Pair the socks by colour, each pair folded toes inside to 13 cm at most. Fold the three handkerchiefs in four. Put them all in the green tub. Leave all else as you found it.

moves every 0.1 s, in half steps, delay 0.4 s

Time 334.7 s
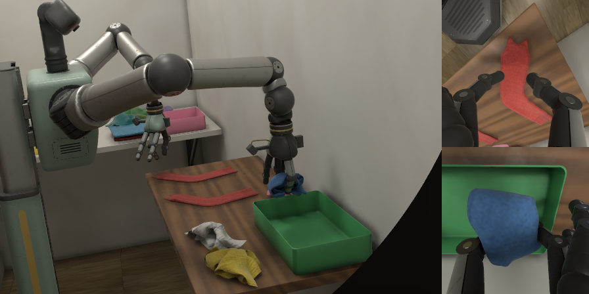C516 R530640624499600501468499595006t500486644i523578645m500509644r477578645e463554598 L431649767500600499548501588030t500525645i523397629m500477647r477400631e397548826

R527506435498508499500
R523508444499506498500
R517516451
R514522454
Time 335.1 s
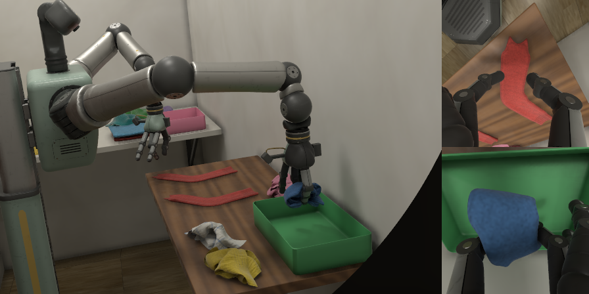C516 R538642607500600500474499596006t500486644i523578645m500509644r477578645e466557601 L431649767500600499548501588030t500525645i523397629m500477647r477400631e397548826

R511526464
R508530475
R504530486
R500530494
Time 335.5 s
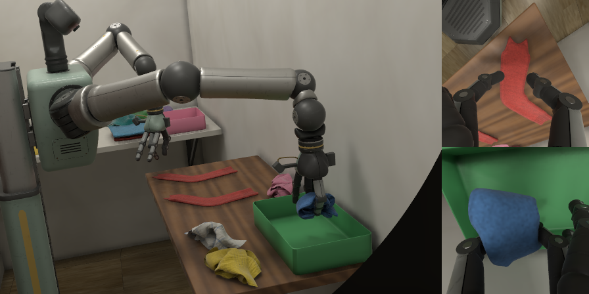C516 R543645595500600500477500597006t500486644i523578645m500509644r477578645e470562606 L431649767500600499548501588030t500525645i523397629m500477647r477400631e397548826

R496530499
R496528501
R496526501e508532508
R496526501e507532512
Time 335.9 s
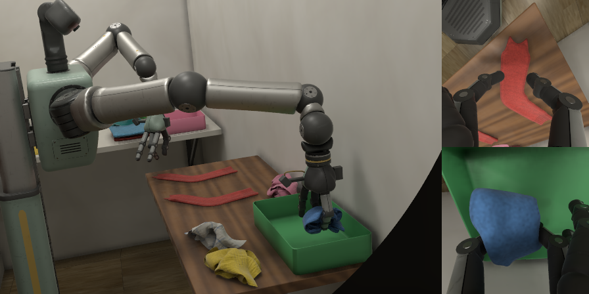C516 R545652590500600500477500597006t500486644i523578645m500509644r477578645e473568609 L431649767499600499548501588030t500525645i523397629m500477647r477400631e397548826

R496526501500500500500e504522509
R498522501e504518507
R496520501e502516507
R496514501
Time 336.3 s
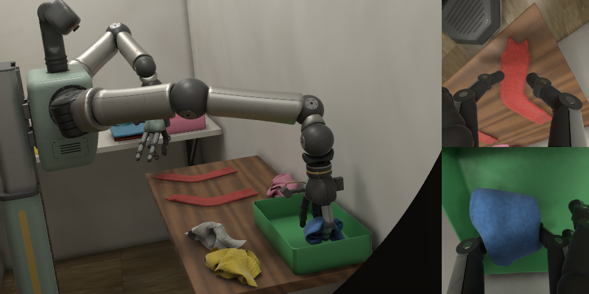C516 R545659590500600500477500597006t500486644i523578645m500509644r477578645e473573609 L431649767500600499548501588030t500525645i523397629m500477647r477400631e397548826

R496508501
R496500501
hold
hold
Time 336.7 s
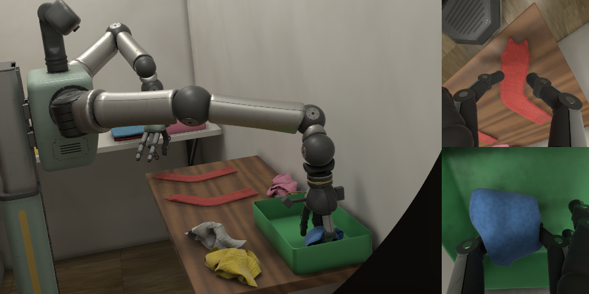C516 R545664589500600500477500597006t500486644i523578645m500509644r477578645e474576609 L431649767500600499548501588030t500525645i523397629m500477647r477400631e397548826

hold
hold
R495496503
hold
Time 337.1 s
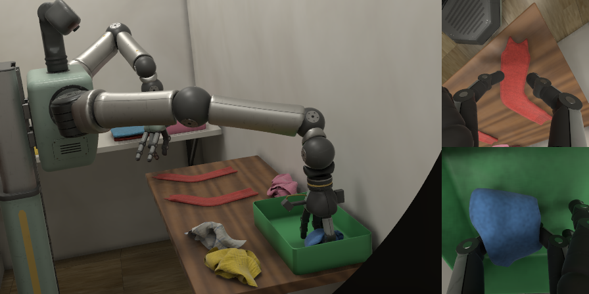C516 R545665589500600500477500597006t500486644i523578645m500509644r477578645e473576608 L431649767500600499548501588030t500525645i523397629m500477647r477400631e397548826

R493496502
hold
hold
hold
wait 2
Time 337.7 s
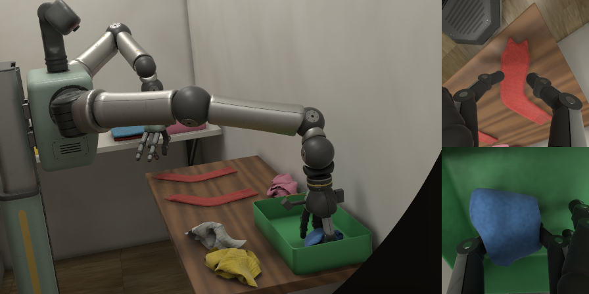C516 R545665590500600500477500597006t500486644i523578645m500509644r477578645e473575608 L431649767499600499548501588030t500525645i523397629m500477647r477400631e397548826

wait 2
R495500503t500509496i500504498m500488495r500504498
Rt500502499i500514492m500498499r500514492
R496500501t500498501i500517490m500504502r500520488
Rt500493501i500517489m500510502r500517489
Rt500489501i500513490m500514502r500512490
Rt500489500m500513501
Rt500494500m500506500
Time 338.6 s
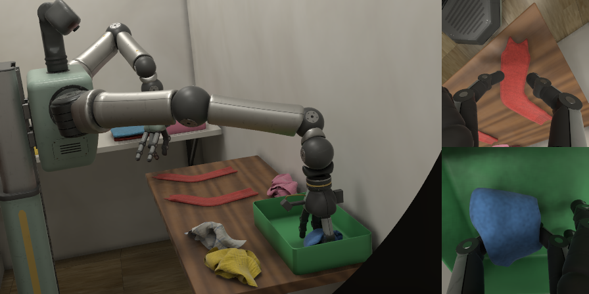C516 R545665590500600500477500597008t500485644i523586641m500510645r477586641e473575608 L431649767500600499548501588030t500525645i523397629m500477647r477400631e397548826

Rt500498500m500501500
Rt500499500m500500499r500501500
Rt500498500m500502500r500500501
Rm500502500r500500501
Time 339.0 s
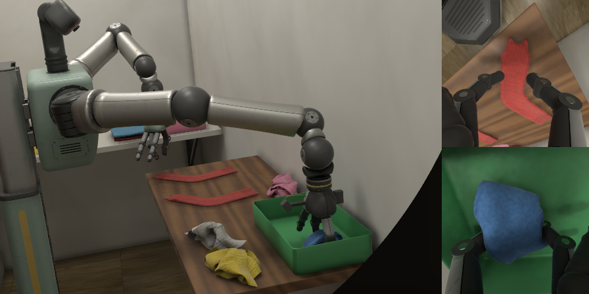C516 R545665590500600500477500597032t500475645i523601630m500524647r477601630e473575608 L431649767500600499548501588030t500525645i523397629m500477647r477400631e397548826

hold
hold
Rt500497500m500503500r500501499
hold
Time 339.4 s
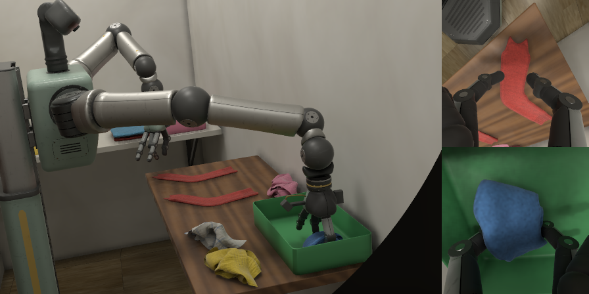C516 R545665590500600500477500597035t500473645i523602629m500526647r477603629e473575608 L431649767500600499548501588030t500525645i523397629m500477647r477400631e397548826

hold
hold
hold
Rt500499500m500501500
Rt500496500m500503500
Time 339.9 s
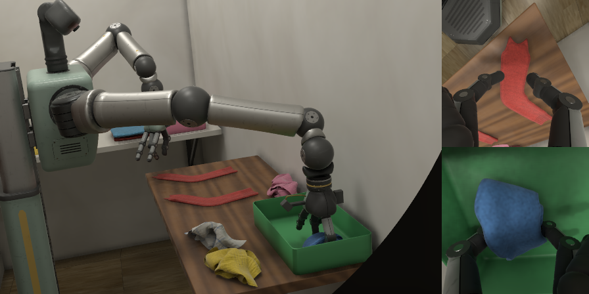C516 R545665590500600500477500597042t500469645i523602629m500529647r477601631e473575608 L431649767500600499548501588030t500525645i523397629m500477647r477400631e397548826

hold
hold
hold
hold
Rm500501500
Rt500497500m500503500
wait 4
Rt500499500m500501500
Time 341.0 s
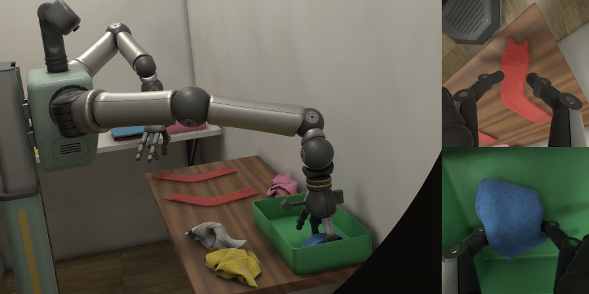C516 R545665590500600500477500597052t500464645i523602629m500534647r477601631e473575608 L431649767500600499548501588030t500525645i523397629m500477647r477400631e397548826

Rt500497500m500504500
hold
hold
Rm500501500
Rt500496500m500503500
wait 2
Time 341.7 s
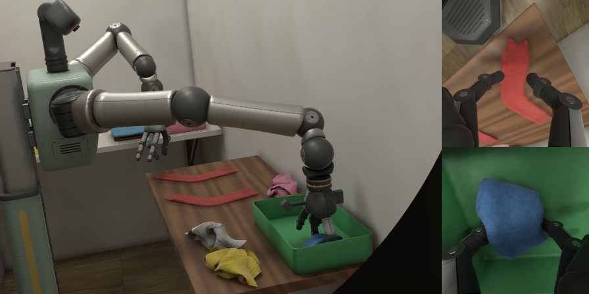C516 R545665590500600500477500597060t500461645i523602629m500538647r477601631e473575608 L431649767500600499548501588030t500525645i523397629m500477647r477400631e397548826

hold
Rt500496500m500504500
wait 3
Rt500496500m500503500
hold
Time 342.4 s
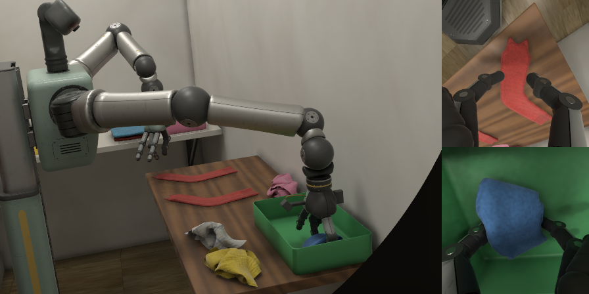C516 R545665590500600500477500597069t500456645i523602629m500543647r477601631e473575608 L431649767500600499548501588030t500525645i523397629m500477647r477400631e397548826

hold
Rm500502500
Rt500497500m500504500
Rm500503500
hold
Rt500498500m500501500
Rt500496500m500503500
hold
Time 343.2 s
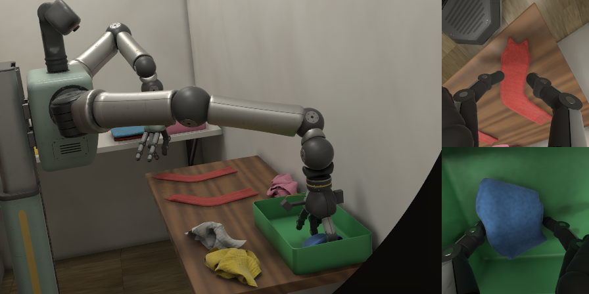C516 R545665590500600500477500597081t500450645i523602629m500549647r477601631e473575608 L431649767500600499548501588030t500525645i523397629m500477647r477400631e397548826

Rm500503500
hold
hold
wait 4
R496490501
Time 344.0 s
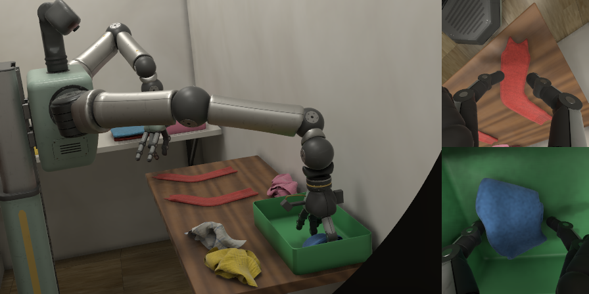C516 R545665590500600500477500597088t500447645i523602629m500552647r477601631e473575608 L431649767500600499548501588030t500525645i523397629m500477647r477400631e397548826

R495480503
R495472503
R493468502
R493466502
R493462502
R493462502
R493462504
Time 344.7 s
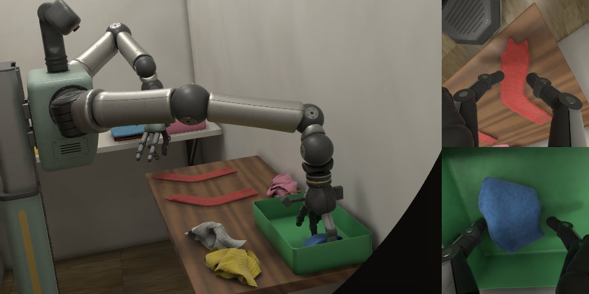C516 R545661590500600500477500597088t500447645i523602629m500552647r477601631e472573607 L431649767500600499548501588030t500525645i523397629m500477647r477400631e397548826

R493464504
R493466502
R493472502
R495478503
